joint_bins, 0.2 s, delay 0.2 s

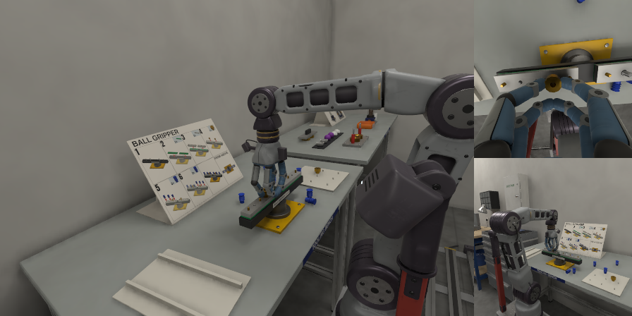R joints -8 -19 113 0 87 102, 582 38 112, 0 0 -100, -7 -100 0, 19, tips 18 -17 146, 18 18 146, -18 5 142, -18 -5 142. Torso joints 113. Base. Camera 254 590 424, 59 -75 -30, -80 -60 -8

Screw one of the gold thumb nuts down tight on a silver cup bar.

127 128 128 128 128 144 7 128 128 128 128 128 128 128 128 128 128 128 128 128 128 128 128
